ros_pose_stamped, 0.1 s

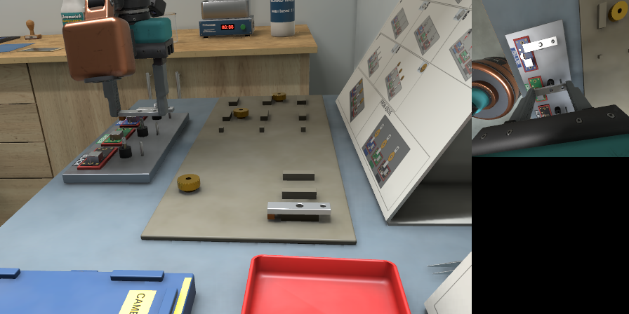R 709 10 58, 0 0 -100, 97 -23 0, 60. Camera 769 -625 230, 11 92 -38, 99 -14 -5
pose: {position: {x: 0.7092, y: 0.0096, z: 0.0577}, orientation: {x: -0.785, y: -0.620, z: 0.000, w: 0.002}}
gripper: {position: 0.0598}

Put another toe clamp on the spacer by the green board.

pose: {position: {x: 0.7097, y: 0.0108, z: 0.0530}, orientation: {x: -0.787, y: -0.617, z: 0.003, w: -0.004}}
gripper: {position: 0.0549}
